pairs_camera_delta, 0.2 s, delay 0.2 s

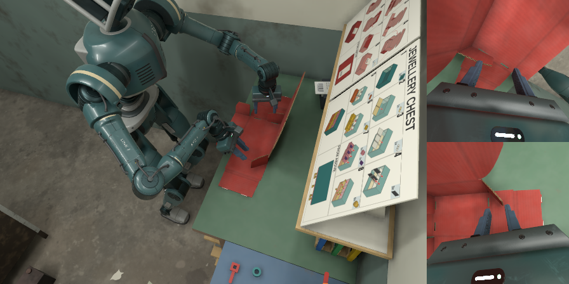R 115 40 1132, 64 57 52, -27 80 -54, 30. L 215 -133 1255, 9 58 81, -100 2 9, 66. Base. Camera 1041, -11 -58 -81

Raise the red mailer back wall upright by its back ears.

R: position x=+14 y=+16 z=+9 rotation rx=+5.4 ry=-6.3 rz=+13.2 | L: position x=+0 y=+6 z=+12 rotation rx=+0.3 ry=-0.6 rz=+0.1 grip=+1 | base forward=+0 left=+0 turn_left=+0.0
